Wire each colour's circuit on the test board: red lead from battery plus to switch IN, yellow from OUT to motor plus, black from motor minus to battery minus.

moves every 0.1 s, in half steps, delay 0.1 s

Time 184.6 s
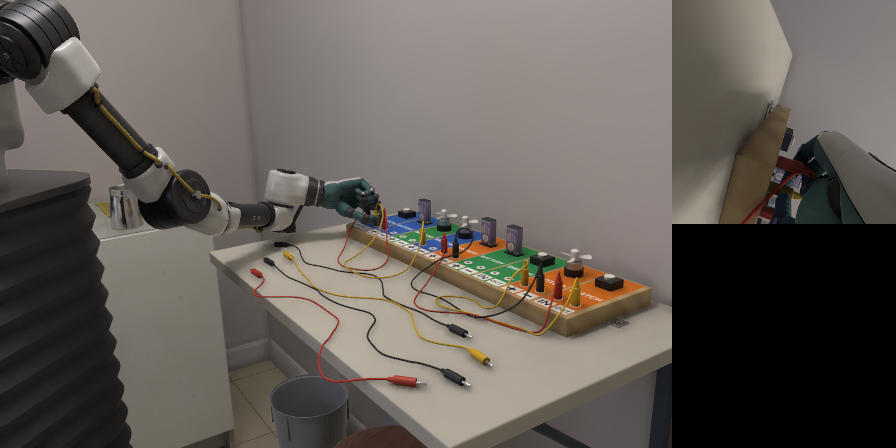C516 R521585562577538449557493582001t518535606i519557608m507544566r490542558l478541552e428556501

R482424511504492511500t500493501i499510500r500499505l500498505
R480420508506486520500t499492501i499509501l500499503
R487442506505488517500t500496500m499499505r500500502l500500502
Ri500501500r500500502l500500502
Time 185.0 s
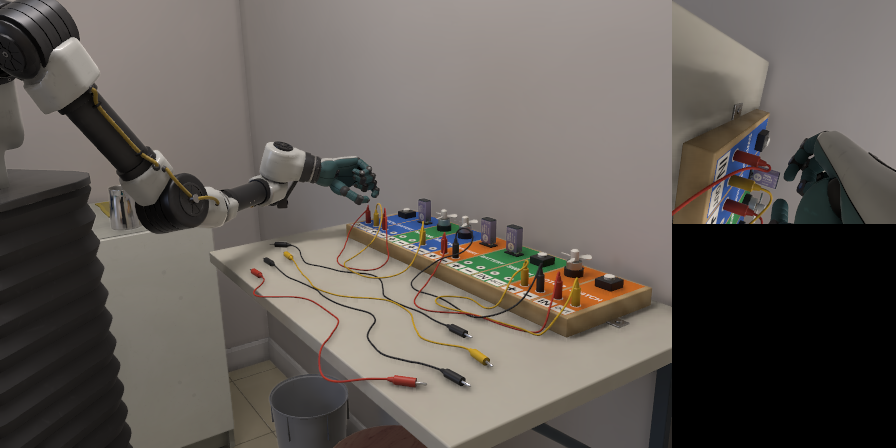C516 R518573564576548457552495586012t517528607i518566608m506543573r490541563l478540557e428557498

Rt500501500m500500503r500500502
Rr500500502l500500502
Rl501500501
B499499497
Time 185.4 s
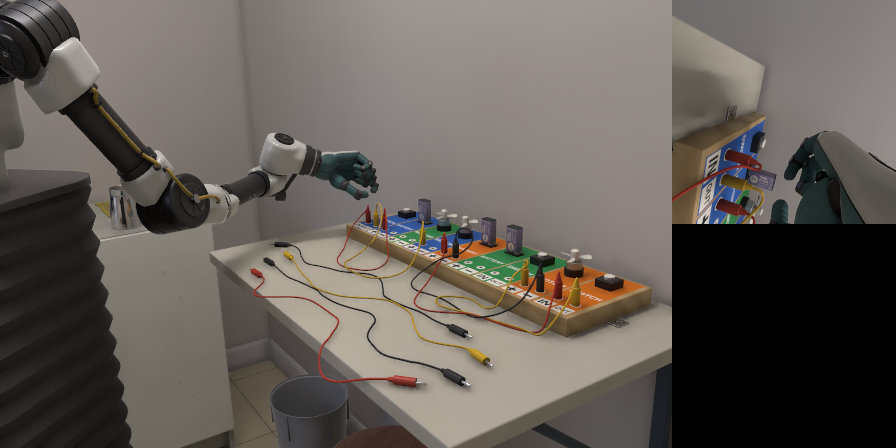C516 R519573565576548456552496585012t517528607i518566608m506544575r490541565l478540559e428557498

Rr500499501l501499501 B497497488
B494494474
B491491460
B488488448
